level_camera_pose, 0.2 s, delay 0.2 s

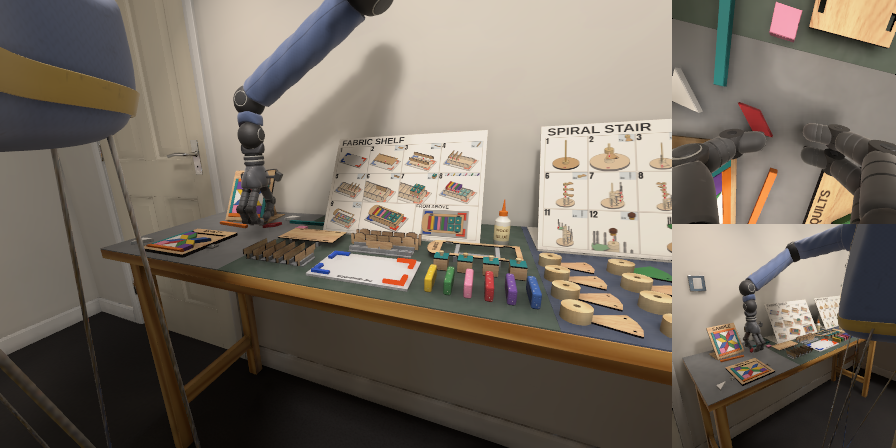R -249 229 921, 0 100 0, -28 0 -96, 42, tips 0 -33 159, 15 31 160, -15 32 160. Camera 254, -1 26 97, 100 5 0
R438557480500600500472500404042t500500500i500500500m500500500

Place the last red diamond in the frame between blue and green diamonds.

R442561487500600500463500407042
